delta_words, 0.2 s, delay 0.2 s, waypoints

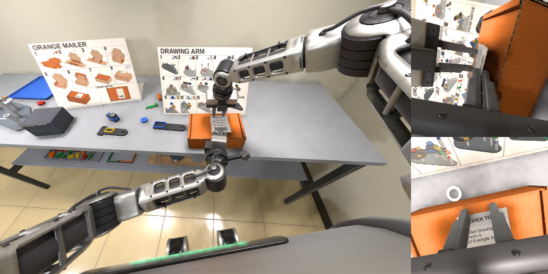R 58 407 454, -1 97 24, 100 0 2, 30. L 58 405 348, 15 20 97, 0 98 -21, 0. Base. Head -8 52. Camera 493, 0 78 62, 100 0 0

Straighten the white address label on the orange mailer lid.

R down 6 ccw 1 open 1 L right 0 tipaway 0 open 8 B501500500
